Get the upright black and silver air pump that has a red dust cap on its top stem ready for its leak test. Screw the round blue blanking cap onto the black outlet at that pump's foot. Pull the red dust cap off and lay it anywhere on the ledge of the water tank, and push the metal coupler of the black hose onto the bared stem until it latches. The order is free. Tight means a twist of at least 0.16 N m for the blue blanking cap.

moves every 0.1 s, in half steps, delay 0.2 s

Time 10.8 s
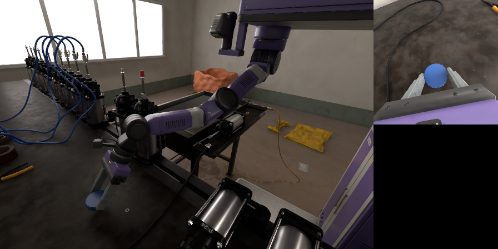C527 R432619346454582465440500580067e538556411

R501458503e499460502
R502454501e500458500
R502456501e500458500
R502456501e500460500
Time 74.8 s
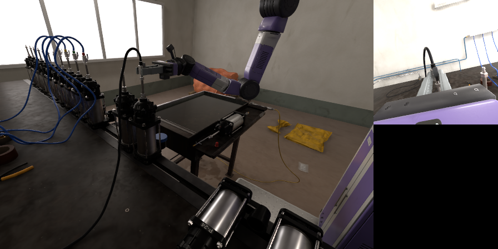C527 R457530415436500423423500564020e581556472

R501504503
R502508501
R502506501
R502504501
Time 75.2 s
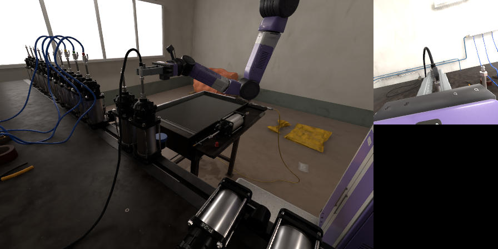C527 R457531416436500423423500564020e582556472

R502502501
hold
hold
hold
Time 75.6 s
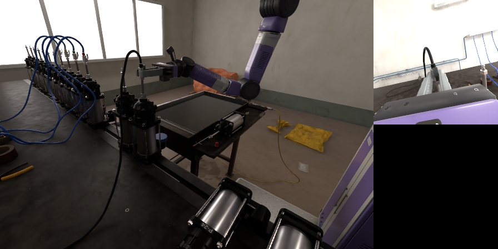C527 R457532416436500423423500564020e582556472

hold
hold
R504498501
R504494501
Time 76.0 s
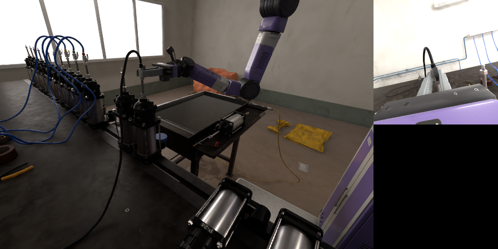C527 R457532416436500423423500564020e582556472

R504492501
R504490501
hold
hold
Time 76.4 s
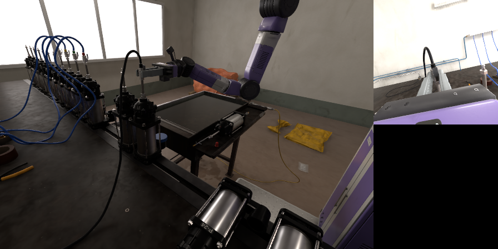C527 R457532416436500423423500564020e582556472

R504492501
R504496501500500500526
hold
hold
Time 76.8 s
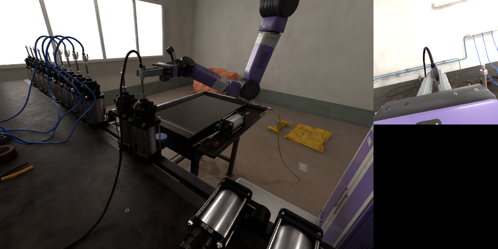C527 R457532416436500423423500564020e582556472

hold
R503498503
R512498514
R524498529499500502504
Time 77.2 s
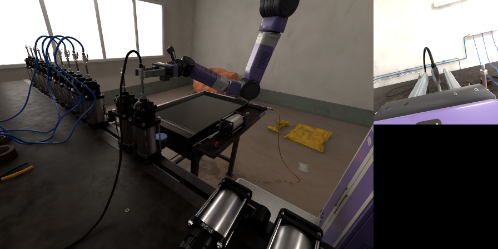C527 R457532416436500423423500564046e582556472

R531496539
R537496543500500500509
R542498547
R541498549
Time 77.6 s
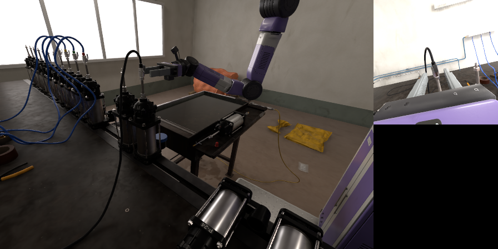C527 R463532423436500423423500564055e588557476

R528498530
hold
hold
hold
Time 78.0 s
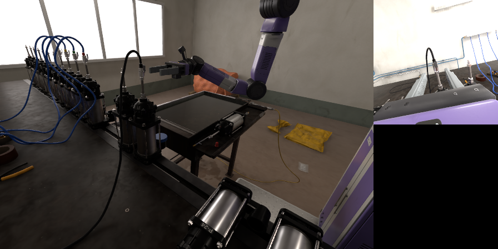C527 R469532430436500423423500564055e594557479

hold
hold
hold
hold
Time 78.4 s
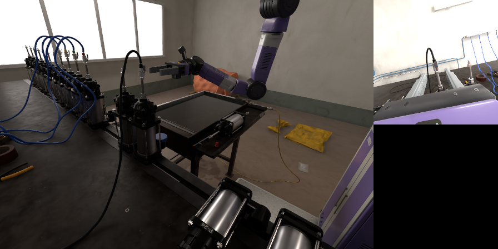C527 R469532430436500423423500564055e594557479

hold
hold
hold
hold
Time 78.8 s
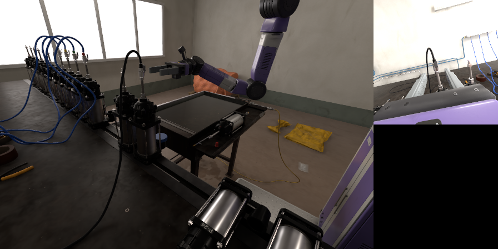C527 R469532430436500423423500564055e594557479

hold
hold
hold
hold
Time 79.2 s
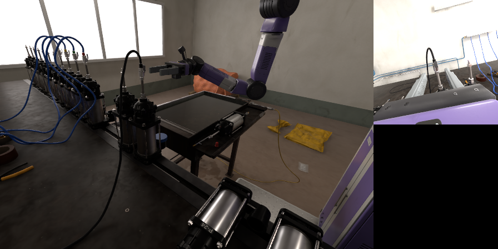C527 R469532430436500423423500564055e594557479

hold
hold
hold
hold
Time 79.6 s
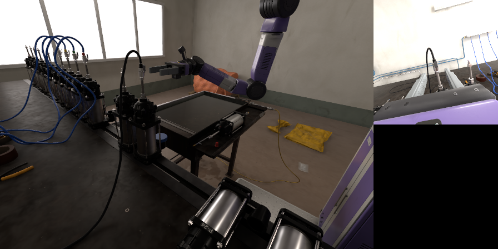C527 R469532430436500423423500564055e594557479

done
